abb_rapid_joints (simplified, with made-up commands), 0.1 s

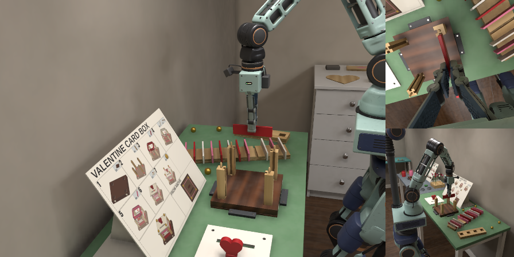R joints 11 25 51 114 -24 53 48, 397 216 1031, -1 0 -100, 7 -100 0, 5. Torso joints 407. Base. Camera 125 1183 1464, 41 -82 -40, -90 -42 -6
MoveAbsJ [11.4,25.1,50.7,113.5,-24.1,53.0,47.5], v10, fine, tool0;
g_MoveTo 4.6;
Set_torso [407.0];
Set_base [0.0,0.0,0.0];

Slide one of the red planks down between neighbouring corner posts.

MoveAbsJ [10.5,27.1,50.1,115.1,-26.9,50.0,47.7], v150, fine, tool0;
g_MoveTo 0.0;
Set_base [-0.2,0.1,0.0];
